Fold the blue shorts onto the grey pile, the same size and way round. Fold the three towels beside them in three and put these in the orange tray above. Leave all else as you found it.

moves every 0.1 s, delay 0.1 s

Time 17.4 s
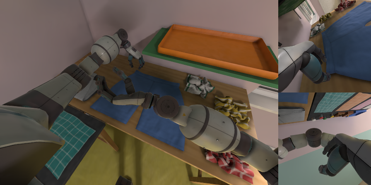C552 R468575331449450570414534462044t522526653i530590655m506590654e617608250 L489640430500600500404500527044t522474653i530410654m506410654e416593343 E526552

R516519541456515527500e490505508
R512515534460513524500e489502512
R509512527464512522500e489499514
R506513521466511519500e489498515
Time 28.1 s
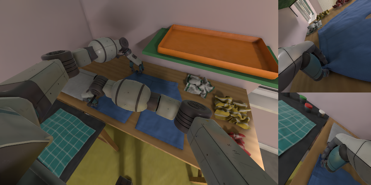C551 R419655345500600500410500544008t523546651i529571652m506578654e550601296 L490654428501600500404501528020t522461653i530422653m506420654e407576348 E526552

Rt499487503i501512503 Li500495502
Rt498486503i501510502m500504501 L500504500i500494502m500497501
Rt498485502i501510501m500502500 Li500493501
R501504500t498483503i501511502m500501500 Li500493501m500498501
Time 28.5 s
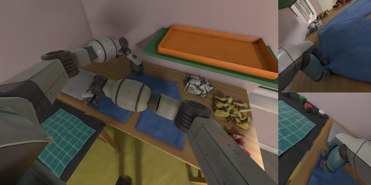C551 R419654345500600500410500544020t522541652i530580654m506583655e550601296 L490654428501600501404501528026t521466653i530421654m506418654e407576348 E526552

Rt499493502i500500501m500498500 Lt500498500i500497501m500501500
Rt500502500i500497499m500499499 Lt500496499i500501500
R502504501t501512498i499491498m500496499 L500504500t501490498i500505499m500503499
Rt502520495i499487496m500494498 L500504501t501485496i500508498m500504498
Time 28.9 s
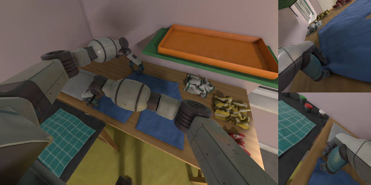C551 R419654345500600500410500544028t521534653i530584655m506582654e549600296 L490654428501600501404501528025t522465653i530420654m506418654e407576348 E526552

Rt502519494i500489497
Rt499491502i500504501m500501501 Lt500494499m500502500
Rt499486505i500507503m500502502 Lt500496499i500505499m500502500
R500502500t499490503i500506502 Lt501489496i500509497m500505499
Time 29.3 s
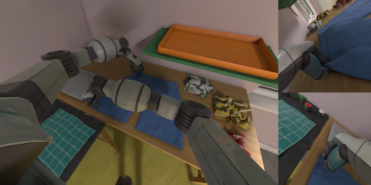C551 R419655345500600500410500544010t522546651i530576653m506578653e550601296 L490654428501600500404501528008t523452650i530425653m506422653e407576348 E526552

Rt501504499i500496499m500497499 Lt501491497i500508498
R501505501t500495501i500499500m500499500 L499504500t500495499i500506499m500502500
Rt500493502 Lt500500501i500504500m500500501
R500504501t500491502 Lt499502502i500502500
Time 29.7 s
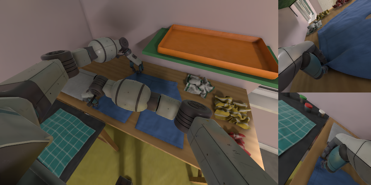C551 R419655345500600500410500544013t522544651i530576654m506577654e550601296 L490654428501600501404501528002t523448649i530427653m506426652e407576348 E526552

Rt500495502m500499500 L500505501t500501501i500503500
R501504500t500496501i500501500m500499500 Lt500499500i500504499m500501500
Rt501503499i500497499m500498499 L500505501500500501500t499500500i500502499
R501504501t502512496i500491497m500495498 L499504501t499502501i500501500m500500501
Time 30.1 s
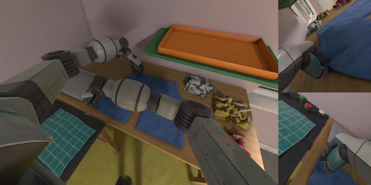C551 R419654345500600500410500544015t521542652i530578654m506577654e549600296 L490654428501600500404501528004t522451651i530428653m506426653e407576348 E526552

Rt503520493i500486495m500493497 Lt499503501i500500501
Rt502519493i500488496m500493497 Lt500503501i500499501m500499501
Rt501511496m500496499
R500503500t501508498i500493498
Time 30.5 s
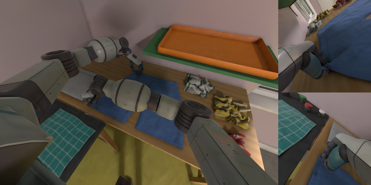C551 R419655345500600500410500544000t522554648i530570652m506570651e550601296 L490654428501600500404501528008t522455652i530428654m506426654e407575348 E526552

Rt501505499i500494499 Lt500501500i500499500
R500504501t500501501i500496500m500500501
Rt500502500m500499501
Ri499496499 Lt500494499i500503500m500501500
Rt500502500i499497499 Lt501487496i500507498m500504499
R501504501t500499501i500499500 Lt502483494i499511496m500505498
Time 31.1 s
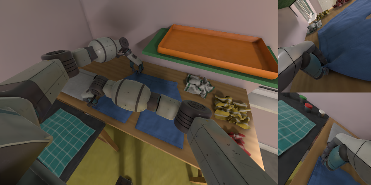C551 R419655345500600500410500544000t522553650i530569653m506570653e549601296 L490654428501600500404501528006t522454652i530429654m506426654e407576348 E526552

Rt501500500i500498500 Lt502483494i499512496m500506498
R501504501t501507498i500494498m500497499 Lt502480492i499515494m500507497
Rt502513495i500490496m500495498 Lt503479491i500516493
Rt503520492i499486494m501493497 Lt503478491i500517493m501506498
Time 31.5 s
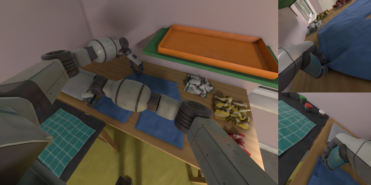C551 R419655345500600500410500544000t522553650i530569653m506569653e550601296 L490654428501600500404500528000t522449651i529429654m506430652e407576348 E526552

Rt503520491i499485494
hold
R500503501i500485494m500494498 Li499518493m500506497
hold
R500504501i500484494
Rt504519492
Rm500494497
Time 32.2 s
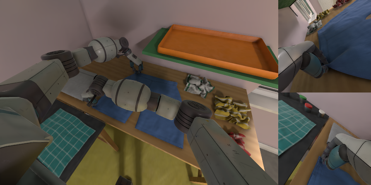C551 R419655345500600500410500544000t521556650i530567653m506566653e549601296 L490654428501600501404500528000t522448651i531429654m506431652e407575348 E526552

Lm500506498
Rt504520491i499484493m501494497
Lt502478491
R501501500m501494497 L499503500500500500500i498518493
R502496500 L499500500499500499500
R503488499 L500495500499500498500t503477490m501507497
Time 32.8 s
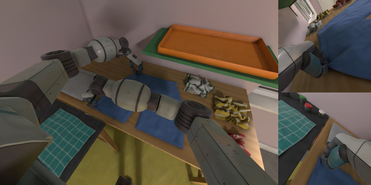C551 R419654345500600500410500544000t520556650i529567653m506566652e550601296 L490653428501600500404501528000t522448651i531429654m506431653e407575348 E526552

R504481498499499500500m500495498 L501490500499500496500i499519492
R506475497 L502485499499500495500
R508471496 L503483498498500494500
R510470495 L504482498498500494500
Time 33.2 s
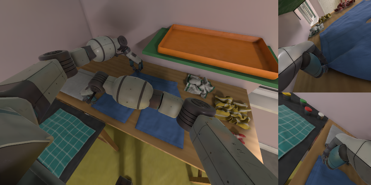C552 R421647344500600500410500543000t520557650i529567653m506564652e552598296 L490649427506600499404507528000t522448651i531429654m506432653e405575347 E526552

R511472495t501492503i501502501m500503502e514487504 L504485498498500494500
R509484497500500500500t501495503i501499501m500500502e510490503 L503491499
R504493499t501496503i500498501m500500502
Ri500496500 L500501500499500500500
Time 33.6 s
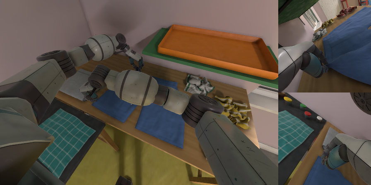C552 R425637343500600500410500543000t521553652i530569654m506565653e557594298 L492644427513599497405513527000t522448651i531429654m506432653e404575347 E526552

Rt501508498i499493498m500497499
Rt503519493i499487495m500494497
R500500500t502511496i500492497m500497498 L500500500
Rt501502499i500497499m500499500
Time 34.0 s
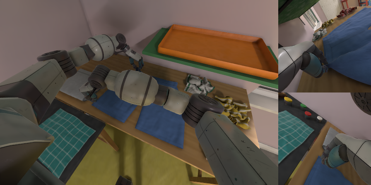C552 R425638342500600500410500543000t521553652i529566655m506563654e557594298 L492644427513599496405514527000t522448651i531429654m506432653e404575347 E526552

Rt501500499i500498499m500500501
Ri500499499
R500501501t501501500m500501500
R500503502t500497500i500502500m500504500
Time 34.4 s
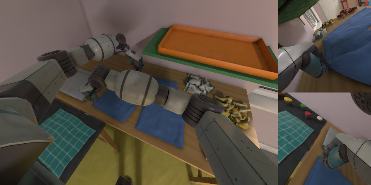C552 R425637342500600500410500543000t521552652i530566654m506563654e557594298 L492644427513599496405514527000t522448651i531429654m506432653e404575347 E526552

R500506503t500495500i500503500m500506500
R500509504t500491500i500507500m500509500
R500511505t501495501i500503500m500504500
R500513506t501495501i500504500m500505500
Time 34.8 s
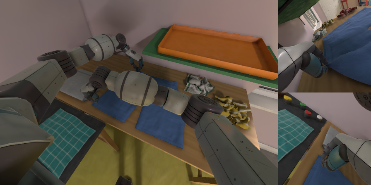C552 R425640344500600500410500543006t521545652i530571654m506571654e557594298 L492644427513599496405514527000t522448651i531429654m506432653e404575347 E526552

R500514506i500503500m500504500
R500515504t500494500i500506500m500507500
R500514503t500491500i500509500m500508500
R500513502t500489500i500510500m500510500
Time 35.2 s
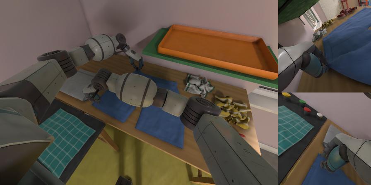C552 R425646346500600500410500543017t521540653i530576654m506577654e556597297 L492644427513599496405514527000t522448651i531429654m506432653e404575347 E526552

R500511502t500489500i500511500m500510500
R500509501m500507500
R500506501
R500502500
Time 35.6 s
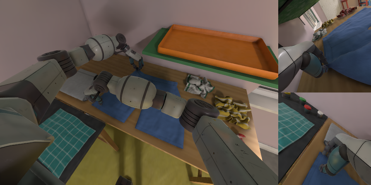C552 R425650346500600500410500543040t521528653i530588654m506588654e555599296 L492644427513599496405514527000t522448651i531429654m506432653e404575347 E526552

hold
hold
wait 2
R500503500
R500507500
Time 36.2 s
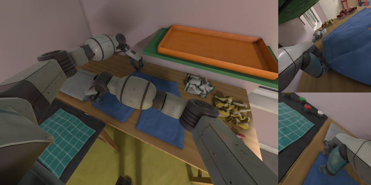C552 R425650346500600500410500543041t521527653i530589654m506589654e555599296 L492644427513599496405514527000t522448651i531429654m506432653e404575347 E526552

R500511500
R500511500
R500510500
R500507500
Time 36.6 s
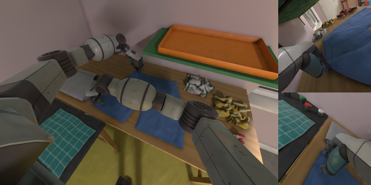C552 R425654346500600500410500543041t521527653i530589654m506589654e555601295 L492644427513599496405514527000t522448651i531429654m506432653e404575347 E526552

R500505500
R500506500
R500505500i499501501m500501501
hold
R501504500
R501504500
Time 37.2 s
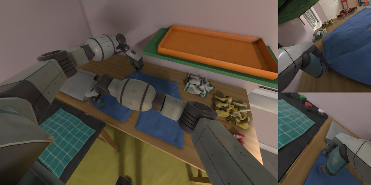C551 R425654346500600500410500543041t521527653i530588655m506588654e554601295 L492644427513599496405513527000t522448651i531429654m506432653e404575347 E526552

Rm501502500
hold
Ri500502500
Rt501500500
Rt501500501
Rt501501500i500499500m499499500
Rt501504500i500498500
Rt501514497i500491498m500495499
Rt502524494i500485496m500493498
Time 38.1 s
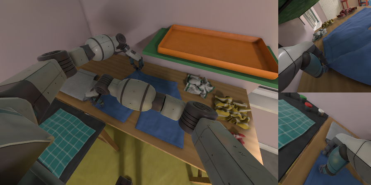C551 R425654346500600500410500543041t521527653i530588654m506589654e554601295 L492644427513599496405513527000t522448651i531429654m506432653e404575347 E526552

Rt503526493i500483496m500491498
Rm500493499
Rt501506499i500496500
R500503499t500498501i500500501
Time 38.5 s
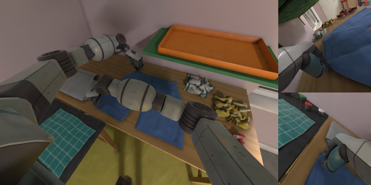C552 R425655346500600500410500543005t523551648i530572651m506581652e555601294 L492644427513599496405514527000t522448651i531429654m506432653e404575347 E526552

Rt499496503i500502502m500498501
R500504500t499494503i500503502m500499501
Rt500494502
Rt500494502i500505502m500501501
Rt499490502i500508502m500503501
Rt499489502i500509502
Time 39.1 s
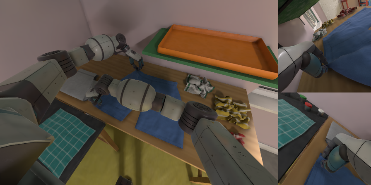C551 R425655347500600500410500543009t522546651i530572653m506579653e554602294 L492644427513599496405513527000t522448651i531429654m506432653e404575347 E526552

R501504500t499489502i500509502m500503501
Rt500490502i500508502m500503501
Rt500496501i500504501m500500501
Rt500499501i500502501m500498501
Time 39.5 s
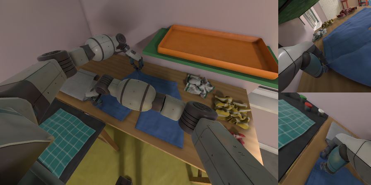C551 R425654347500600500410500543023t521537653i529579654m506582654e554601294 L492644427513599496405513527000t522448651i531429654m506432653e404575347 E526552

R501504500t500502500i500499500m500499500
Rt501507499i500496499m500498499
Rt501512497i500493498m500497498
Rt502518495i500489497m500495498
Rt502522492i500486495m500493497
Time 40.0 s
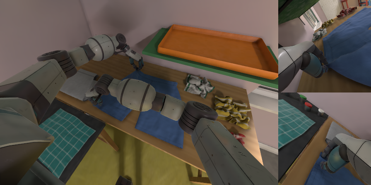C552 R425654346500600500410500543015t522542652i529576653m506579654e554601294 L492644427513599496405514527000t522448651i531429654m506432653e404575347 E526552

Rt502519493i500488496m500493498
R500503499t502517493i500489496m500494498
Rt502516494m500496499
R500504500t502513495i500489497m500497500
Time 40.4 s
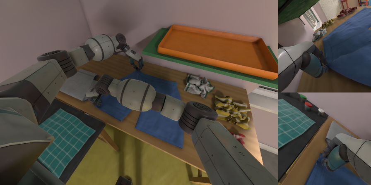C552 R425655346500600500410500543000t522552649i530571652m506573651e555601294 L492644427513599496405514527000t522448651i531429654m506432653e404575347 E526552

R500504500t501510497i500491498
Rt501512496i499490497
Ri499490497m500497500
Rt502516494i499487496m501496499
Rt503520492i500485494m501495498
R500504500t503521491i500484494m500495498
Rm500495498
Rt503521491
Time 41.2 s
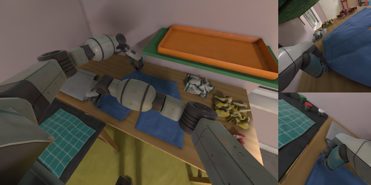C551 R425655347500600500410500543000t522552650i530570653m506570652e554602294 L492644427513599496405513527000t522448651i531429654m506432653e404575347 E526552

Rt503522491i499484493
Rm500495498
Ri499483493
hold
R500504500t503522491
hold
Rm501494498
hold
Rt503523490i500482493
R500503500
R501499500 L500499500
R502493499 L501498500500500499500
R503485498 L502497500500500498500
